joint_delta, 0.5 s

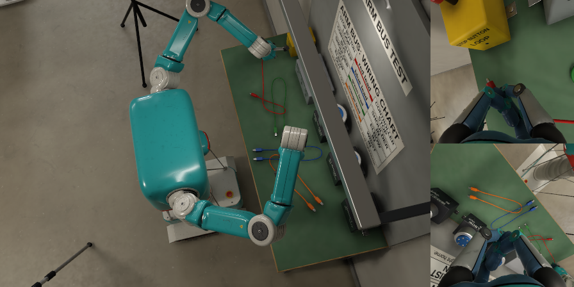R joints 111 58 -60 88 -65 115 154, 438 -202 279, 0 0 -100, 0 100 0, 21, tips 0 8 112, -17 0 76, 0 41 123, 12 0 97. L joints 121 69 -124 108 -99 66 -1, 530 376 57, 35 36 -86, 50 -85 -15, 8, tips 0 -7 112, -17 0 76, 0 -28 123, 12 0 98. Torso joints 332. Base. Camera 258 -585 1577, -4 37 -93, 97 -21 -12

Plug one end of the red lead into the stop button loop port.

R499500500501500499500485t500515481i500500504m500500500r502500500 L433502501506285426435492t500488486i500500503m500514494r502500499 B500500500
